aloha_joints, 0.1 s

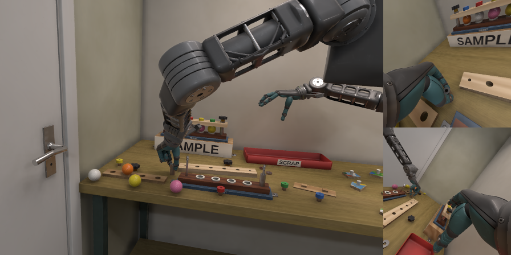R joints -44 31 25 139 83 -44 -47, 356 -263 1097, 38 32 -87, 67 55 50, 96, tips 15 -12 123, 21 106 124, 4 106 125, -13 107 122. L joints 51 49 -89 92 34 -30 63, 533 183 893, -6 -23 -97, -98 17 1, 4, tips 15 -32 124, 16 -59 125, 7 -44 67, -10 -40 59. Torso joints 527. Base. Camera -126 874 1263, 63 -75 -22, -76 -65 6
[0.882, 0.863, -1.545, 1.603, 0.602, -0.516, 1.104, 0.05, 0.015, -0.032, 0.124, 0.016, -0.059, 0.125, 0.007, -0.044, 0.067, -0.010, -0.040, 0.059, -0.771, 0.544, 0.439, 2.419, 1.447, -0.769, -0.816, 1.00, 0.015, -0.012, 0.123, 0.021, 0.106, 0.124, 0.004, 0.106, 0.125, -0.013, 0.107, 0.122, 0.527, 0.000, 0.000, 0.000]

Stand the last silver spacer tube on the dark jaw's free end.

[0.907, 0.896, -1.538, 1.660, 0.633, -0.547, 1.092, 0.00, 0.017, -0.049, 0.118, 0.019, -0.043, 0.119, 0.007, -0.044, 0.065, -0.010, -0.041, 0.056, -0.770, 0.544, 0.439, 2.419, 1.446, -0.769, -0.816, 1.00, 0.015, -0.012, 0.123, 0.021, 0.106, 0.124, 0.004, 0.106, 0.125, -0.013, 0.107, 0.122, 0.527, 0.000, 0.000, 0.000]
